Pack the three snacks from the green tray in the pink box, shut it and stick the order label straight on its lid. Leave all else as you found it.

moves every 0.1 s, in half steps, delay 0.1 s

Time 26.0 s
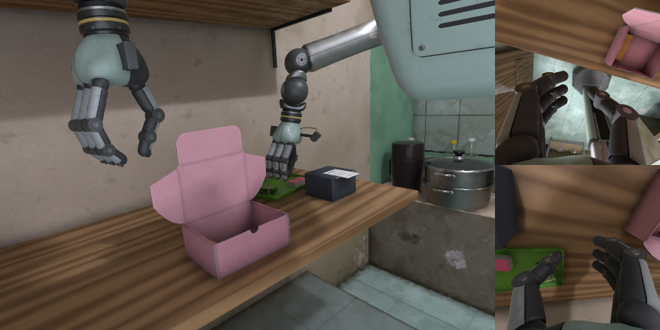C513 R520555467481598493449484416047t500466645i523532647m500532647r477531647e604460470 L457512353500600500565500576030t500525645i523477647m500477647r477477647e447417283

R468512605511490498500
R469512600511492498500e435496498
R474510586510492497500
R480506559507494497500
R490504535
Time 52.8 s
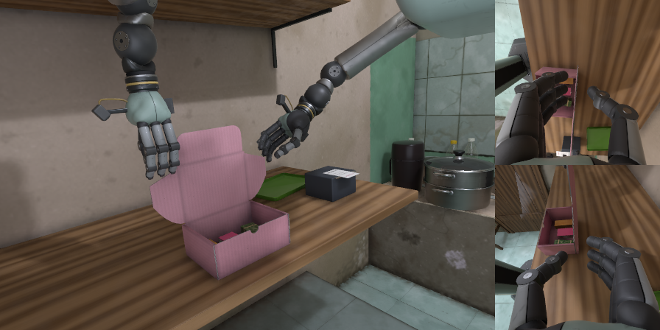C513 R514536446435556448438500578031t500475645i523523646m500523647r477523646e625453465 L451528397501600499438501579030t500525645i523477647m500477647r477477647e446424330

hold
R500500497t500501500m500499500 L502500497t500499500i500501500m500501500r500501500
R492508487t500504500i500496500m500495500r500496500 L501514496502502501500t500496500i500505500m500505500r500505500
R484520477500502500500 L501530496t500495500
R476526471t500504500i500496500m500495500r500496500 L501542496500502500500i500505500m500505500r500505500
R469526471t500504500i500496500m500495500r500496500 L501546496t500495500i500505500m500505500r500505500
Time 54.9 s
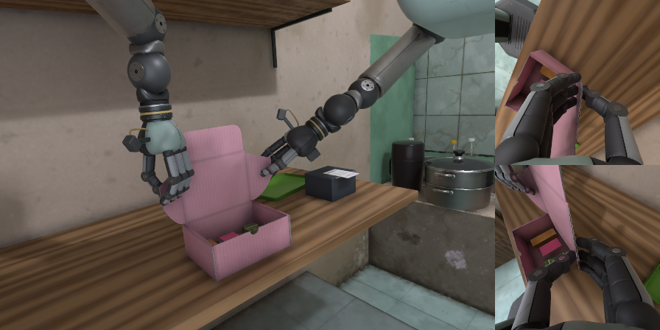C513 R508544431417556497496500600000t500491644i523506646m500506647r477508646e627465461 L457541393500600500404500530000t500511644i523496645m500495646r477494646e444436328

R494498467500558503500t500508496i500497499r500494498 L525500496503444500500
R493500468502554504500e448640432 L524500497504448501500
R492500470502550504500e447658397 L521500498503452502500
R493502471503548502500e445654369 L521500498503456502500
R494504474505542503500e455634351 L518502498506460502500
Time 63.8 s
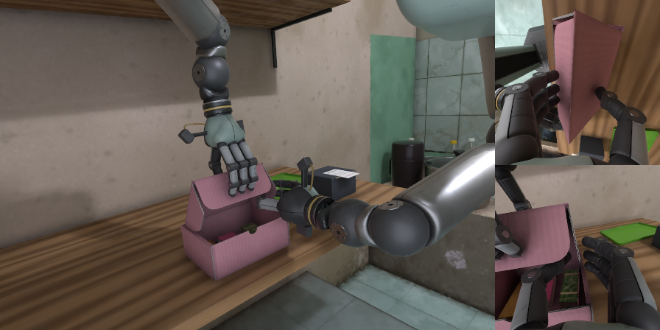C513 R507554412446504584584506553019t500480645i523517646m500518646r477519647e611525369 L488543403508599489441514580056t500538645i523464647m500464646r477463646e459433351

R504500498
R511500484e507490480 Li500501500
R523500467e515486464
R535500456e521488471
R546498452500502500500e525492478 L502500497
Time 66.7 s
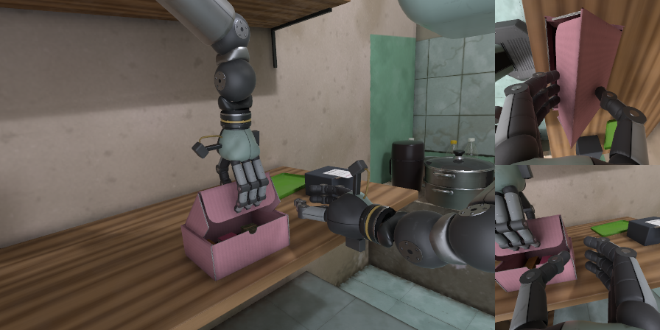C513 R526554394449504586586506551022t500479645i523519646m500519646r477519647e624519357 L490548399491599512441486580055t500537645i523465646m500465647r477464646e455434347

Li500503500
Li500503500m500503500r500503500
Lt500494500i500503500m500504500r500503500
Lt500494499i500503500
Li500503500
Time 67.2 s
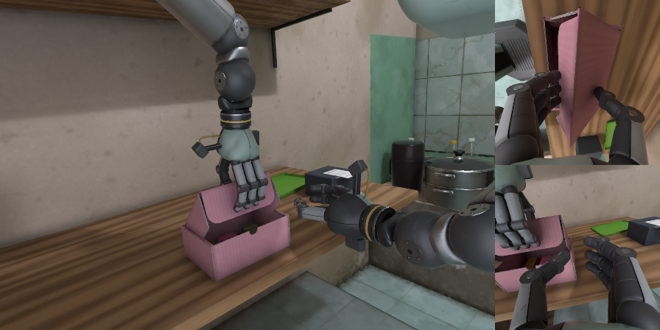C513 R526554394449504586586506551022t500479645i523519646m500519646r477519647e624519357 L490548399491599512441486580049t500534645i523467647m500467647r477467646e455434347

Lr500502500
Lt500495499i500503499m500503499r500503499
Lt500496500i500502500r500502500
R505498503502500497500t500496500i500504500m500504500r500504500 L505504496505500503500t500497500i500501500m500502500r500501500
R512500511506496492500 L507514490513500509500t500498500m500501500
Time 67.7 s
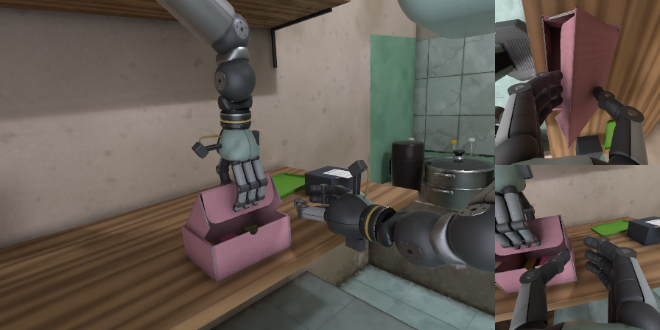C513 R526553394449504586586505551022t500479645i523519646m500519646r477519647e624519357 L490548399491599512441485580046t500533645i523469647m500469646r477469646e455435347

R526502526511490484500e541494529 L509520487520502514500t500499500m500500501
R542504544518486474500e570484539 L511524488521500515500
R555506561522480464500i500501500e591474552 L511522488510500507500r500499500
R563506571527476458500e599466572 L510514490489500492500m500501499
R565504575529476455500e590462598 L507510493474500482500t500499500m500501499
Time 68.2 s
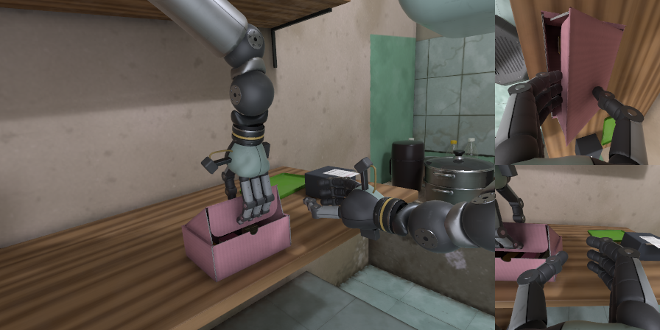C513 R534555403441504580579482559030t500476645i523522646m500523646r477523647e638516366 L492553397482595525444470577048t500533645i523469647m500468647r477468646e455439347

R566506576531476453500 L503512495469500478500i500500499
R566506576529474455500 L503512495474500482500
R566504573531476456500 L503512495484500489500i500501500
R566504573531476456500 L503516495490500493500t500496500i500503500m500503500r500503500
R563506571529476455500 L503520495495500494500t500492499i500506499m500506499r500505499
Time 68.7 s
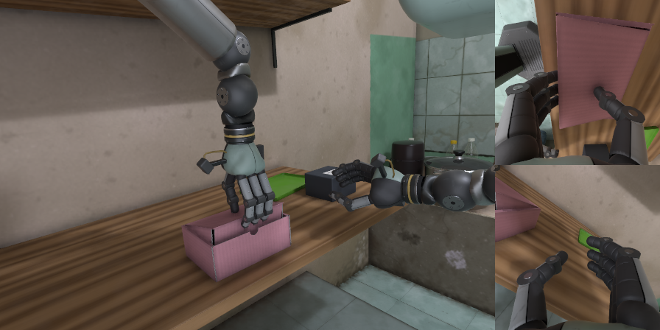C513 R552556424427512567546436562030t500475645i523523646m500523646r477523647e660502395 L493556395497600504441495581052t500536645i523466647m500466647r477466647e456440348

R562504572529476455500e527418607 L502518497495500494500t500488499i500508499m500508499r500507499
R563504574529476455500e517412605
R565504575529476455500e508410596 L497492500t500495500i500502500m500502500r500503500
R563504571529476455500 L497466500t500496500i500503500m500503500r500503500
R557502565529478459500 L482454519503500502500t500504500i500499500m500499500r500499500
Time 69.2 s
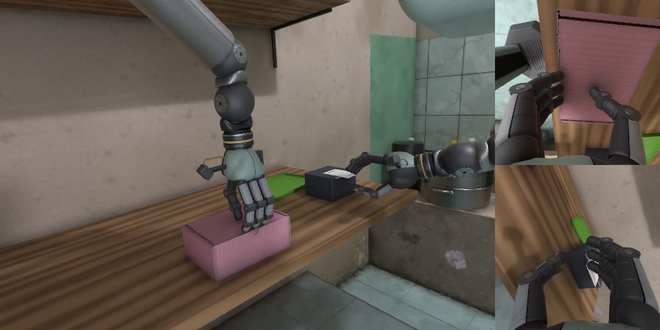C513 R570559444421529554498411545030t500475645i523523646m500523646r477523647e667479423 L494558395500600501441499581038t500527644i523471646m500471647r477471646e456442348

R551500556525482464500 L454460551505500506500t500507500i500496500m500496500r500496500
R534500536516488474500 L451476556507500505500
L472488529
L492496504
L501498496502500501500e507492507
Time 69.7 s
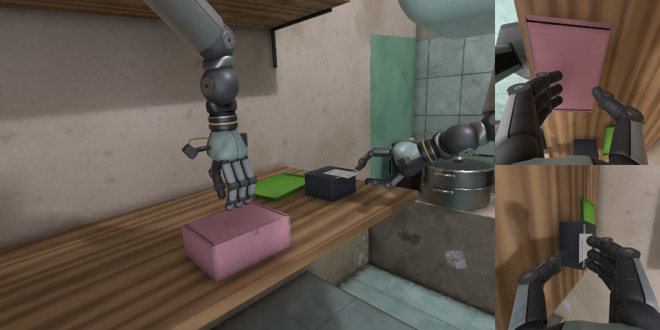C513 R581560457423541549468409526030t500475645i523523646m500523646r477523647e665464436 L485550405497600504441495581047t500533644i523468646m500468647r477468646e456437348

R501498496 Le505492506
hold
hold
R504498505503498495500 L503504492t500502500i500499500m500499500r500499500
R509498509507496493500 L506508487498500499500t500504500i500496500m500496500r500496500
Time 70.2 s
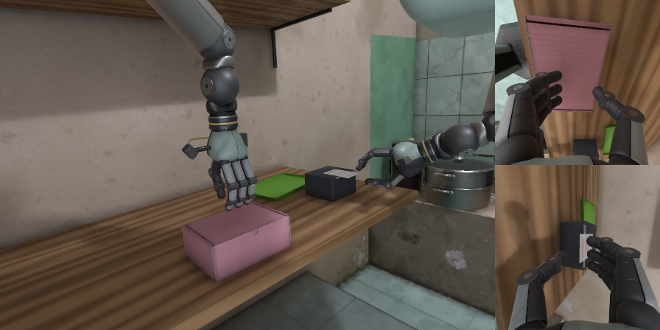C513 R581560457423541549468409526030t500475645i523523646m500523646r477523647e665464436 L485550405497600505441494580048t500534644i523468646m500468647r477468646e457435349

L509510484
L511510484
L511508484498500499500
L510508485
L508510486
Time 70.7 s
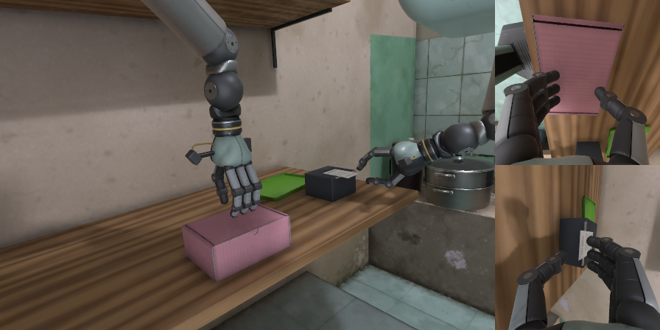C513 R582560458424542549465409523030t500475645i523523646m500523646r477523647e664462437 L488552402498600503441496581055t500537644i523464646m500464647r477464646e456437349

L508510486498500499500
L509508484
R501498498 L510510485
L510510485498500499500
L509508484
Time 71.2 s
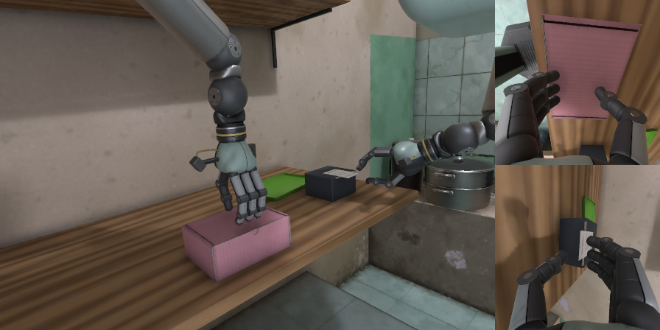C513 R582560458424542549465409523030t500475645i523523646m500523646r477523647e664463437 L490555399498600502441497581055t500537644i523464646m500464647r477464646e456440348

L508508486
L508510486
L509510487498500499500
L509508487
L507504490
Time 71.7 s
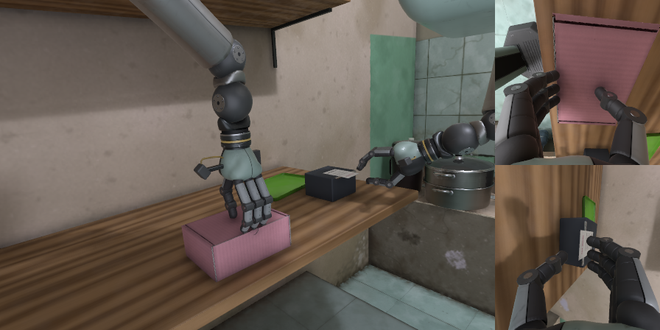C513 R582560458424542549465409523030t500475645i523523646m500523646r477523647e664462437 L492558395499600501441499581055t500537644i523464646m500464647r477464646e456442348

L503498492t500500501
L500478497
L491458509
L468456536505500503500
L444468563508500506500e508470510
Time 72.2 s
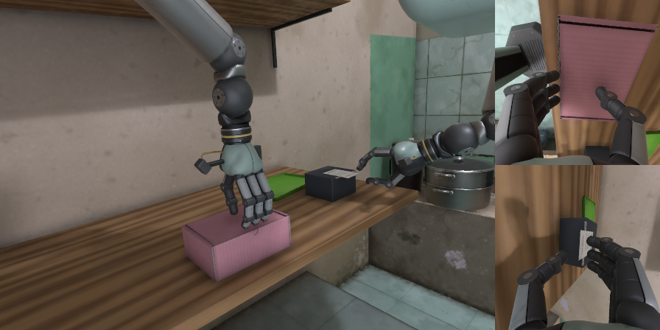C513 R582560458424542549465409523030t500475645i523523646m500523646r477523647e664462437 L492554395499600501441499581056t500538645i523464646m500464647r477464646e456439347

L429472584510500507500
L424474588511500508500
L425474586511500508500
L429474580511500508500
L449480559508500506500
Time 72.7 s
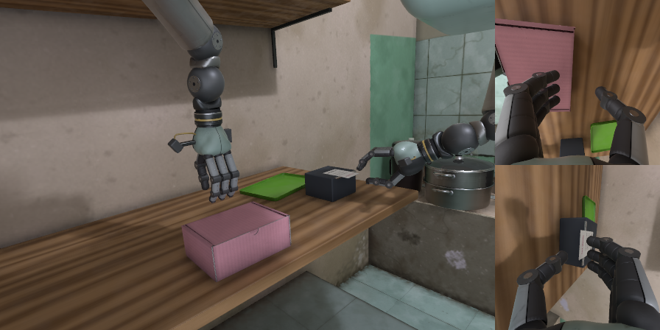C513 R582560458424542549465409523030t500475645i523523646m500523646r477523647e665462436 L474547418493599509441488580056t500538645i523464646m500464647r477464646e459434351

L465486539507500505500
L486492517
hold
L500498497
hold
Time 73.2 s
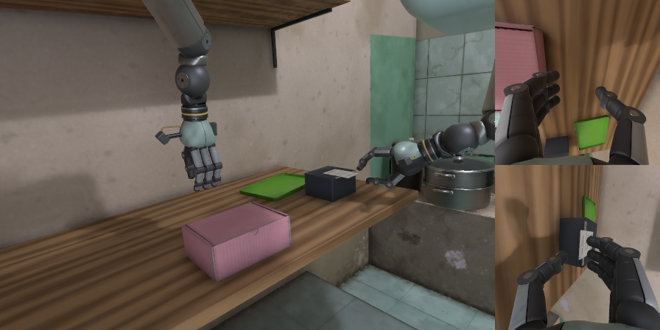C513 R582560458424542549465409523030t500475645i523523646m500523646r477523647e665462436 L465544428490599514442483579056t500538645i523464646m500464647r477464646e462434354

R498498499t500502500i500499500m500499500r500498500
R488502506t500505500i500495500m500496500r500495500
R477504516r500495500
R471506521t500505500i500495500m500496500r500495500
R470506523t500505500i500495500m500496500r500495500
R471506521t500505500i500495500m500496500r500495500
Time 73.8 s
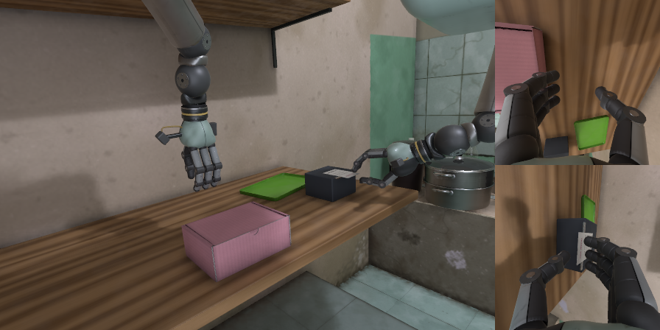C513 R578561462424542549465409523022t500480645i523518646m500519646r477518647e664464436 L465544428490599514442483579056t500538645i523464646m500464647r477464646e462434354

R476504517t500505500i500495500m500496500r500495500
R486500510501498498500t500505500i500495500m500496500r500495500 L501498496
Rt500505500i500495500m500496500r500495500
R501498498500500500500t500505500i500495500m500495500r500495500
Rt500505500i500495500m500495500r500495500
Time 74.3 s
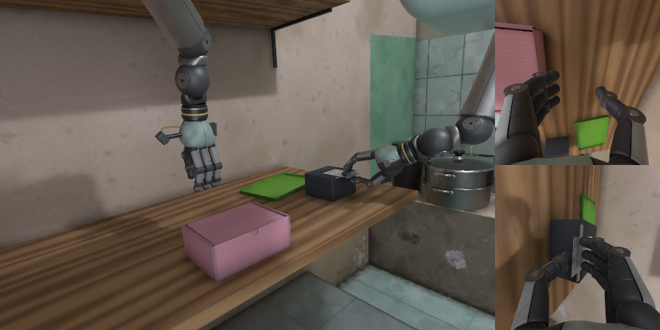C513 R572562466423542549464409522009t500487645i523511647m500514646r477511647e663466437 L466544428490599514442483579056t500538645i523464646m500464647r477464646e461434354

Rt500505500i500495500m500495500r500499500
Rt500505500i500499500m500495500
R500498497m500495500
Rt500503498i500497498m500499499r500496498
Rt500506497i500494498m500497498r500494498
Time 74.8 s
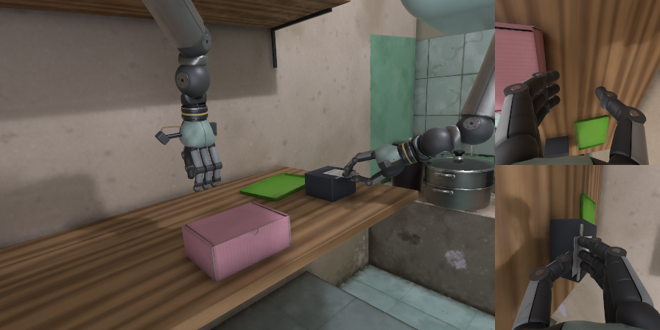C513 R573562466424542549465409523000t500491646i523509647m500509647r477510647e663466437 L466544428490599514442483579056t500538645i523464646m500464647r477464646e461434354

Rt500510494i500492497m500495497r500492497
R500496497498500499500t500510495r500494498
R497480500493500500500m500495498
R496462502487502498500i500492497
R495450507484504499500m500494498r500497499
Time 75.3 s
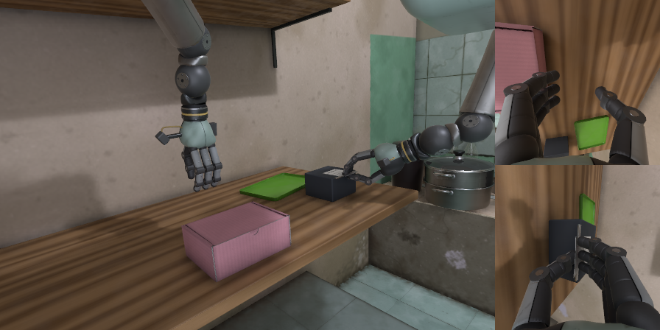C513 R572560466424543548465410525000t500493644i523507647m500508646r477506646e662464438 L466544428490599514442483579056t500538645i523464646m500464647r477464646e461434354

R493444507481504499500i500498499r500497499
R493444507481502499500t500506497i500499500
R490446503481502499500
R483452493484504499500
R471460479488504499500
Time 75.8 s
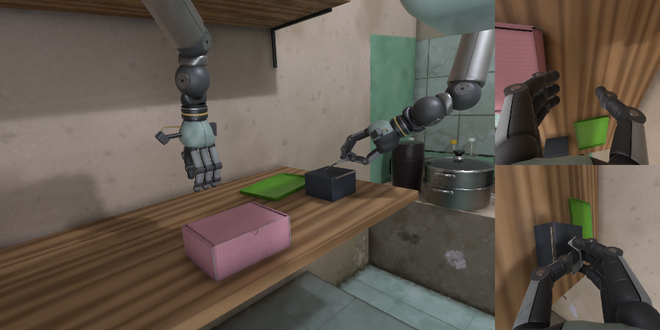C513 R571547468426552542464416541000t500495643i523501645m500509646r477502645e655442451 L465544428490599514442483579056t500538645i523464646m500464647r477464646e461434354

R452474457
R434484437500500503500
R424490427502502504500
R424492427503502502500m500493497
R424490427
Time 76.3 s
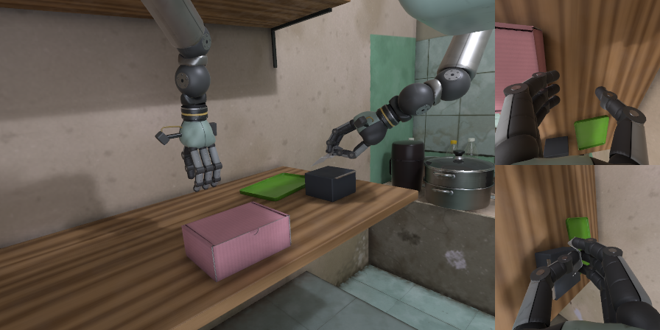C513 R556541456426554541466418546000t500495643i523501645m500509646r477502645e657448448 L465544428490599514442483579056t500538645i523464646m500464647r477464646e461434354

R424492427503502502500
R422494426
R424496424502502501500
R425498426503500502500t500506498
R424500424503500502500
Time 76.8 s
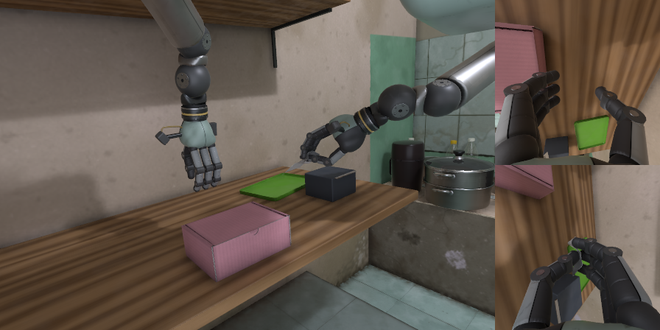C513 R535539437427552544468417545000t500495643i523501645m500509646r477502645e659485427 L465544428490599514442483579056t500538645i523464646m500464647r477464646e461434354

R424502424502502501500i500499500m500492497e434618400
R424504424502502501500r500499500
R424504424503502502500
R425506426m500491497
R425506426502500501500t500506497
